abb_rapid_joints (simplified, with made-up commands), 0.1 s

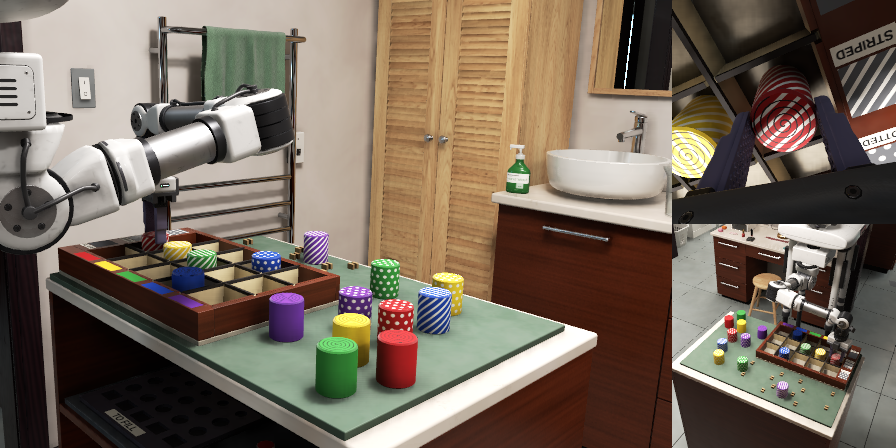R joints 10 105 -92 102 104 -85 101, 618 336 85, 0 0 -100, 18 98 0, 47. Torso joints 621. Base. Camera -63 -834 405, 70 69 -22, 71 -71 3
MoveAbsJ [9.8,104.6,-92.2,101.6,103.9,-85.0,101.1], v10, fine, tool0;
g_MoveTo 47.0;
Set_torso [621.2];
Set_base [0.0,0.0,0.0];

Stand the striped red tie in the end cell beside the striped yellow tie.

MoveAbsJ [9.7,104.5,-92.8,101.8,103.8,-84.3,101.2], v50, fine, tool0;
g_MoveTo 68.0;
Set_base [-0.1,-0.2,0.0];
